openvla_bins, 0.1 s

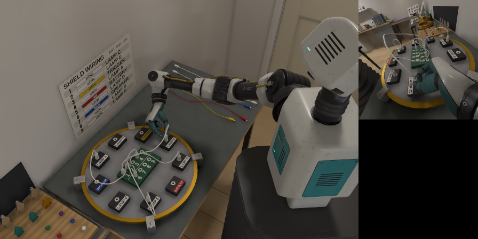R -60 63 1396, 50 87 4, -78 46 -42, 0, tips 16 36 124, 16 56 125, 6 45 63, -10 43 56, -22 42 51. Base. Camera 1142, 0 -69 -72

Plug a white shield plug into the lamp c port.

128 129 129 128 128 128 1 128 128 128 128 128 128 128 128 128 128 128 128 128 128 128 128 128 128
